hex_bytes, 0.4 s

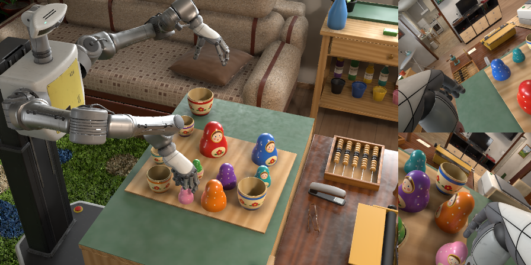R -54 1225 1281, 0 100 0, 80 0 -60, 33, tips 13 17 134, 16 85 135, 6 47 80, -11 44 71. L 37 982 1755, 0 100 0, -96 0 29, 104, tips 9 10 133, 25 -112 135, 6 -113 135, -11 -113 131. Base. Camera 1297, 0 61 79, 100 1 0

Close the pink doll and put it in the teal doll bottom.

7FE7FA8B3800800800C208078447FF8007BD800800800800800800800800800800800800800000800800800800800800800800800800800800800800800
